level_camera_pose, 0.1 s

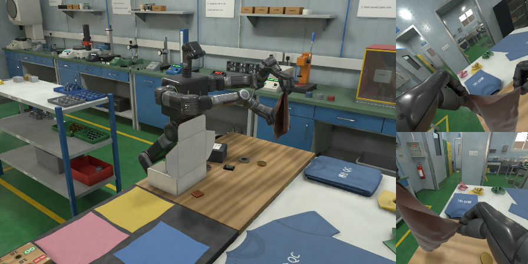R 419 606 1750, 49 79 37, 71 -12 -69, 0, tips 13 42 126, 20 54 126, 2 51 127, -13 47 122, -27 49 110. L 520 480 1869, 16 93 -33, -62 35 70, 0, tips 15 -39 125, 22 -52 126, 5 -52 126, -13 -47 121, -28 -49 110. Base. Camera 1659, 0 36 93, 100 -1 0
R605651688549579537571488431000t500500500i500500500m500500500r500500500l500500500 L630620717516593467438535570000t500500500i500500500m500500500r500500500l500500500 B500500500

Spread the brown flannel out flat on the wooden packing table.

R604645684546584529573483434000t504528489i500486494m502491495 L633623718512594468434532568000t503472487i498516493m500509496
